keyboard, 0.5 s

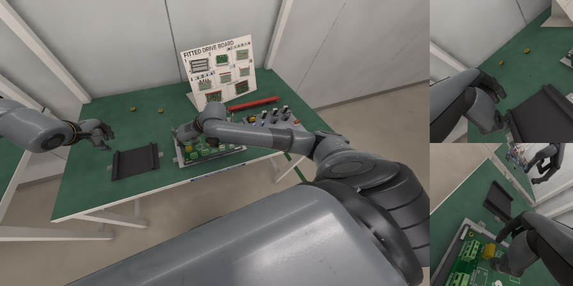R -116 526 348, -7 98 19, -100 -5 -8, 17, tips 17 23 123, 26 69 125, 6 44 73, -13 40 65. L -386 429 291, 0 100 0, 31 0 -95, 35, tips 17 -21 124, 26 -72 125, 6 -72 125, -13 -40 66. Base. Head -21 56. Camera 578, 0 83 56, 100 0 0

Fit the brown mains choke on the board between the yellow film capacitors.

R> d97 r22 w29 z3 middle 0 0 1
